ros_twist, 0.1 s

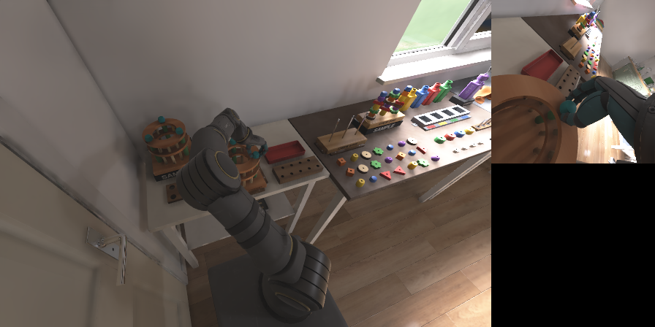R 500 -87 166, 1 2 -100, -11 -99 -2, 21, tips 11 22 104, 20 55 105, 5 55 105. Base. Camera 12 133 742, 61 -22 -76, -34 -94 0

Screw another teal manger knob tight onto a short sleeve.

twist: {linear: {x: -0.007, y: 0.003, z: 0.003}, angular: {x: -0.03, y: 0.01, z: -1.38}}
gripper: {position: 0.006}
thumb: {thumb_x: 0.000, thumb_y: 0.000, thumb_z: 0.000}
index: {index_x: 0.000, index_y: 0.000, index_z: 0.000}
middle: {middle_x: 0.000, middle_y: 0.000, middle_z: 0.000}
cmd_vel: {linear: {x: 0.000, y: 0.000}, angular: {z: 0.00}}
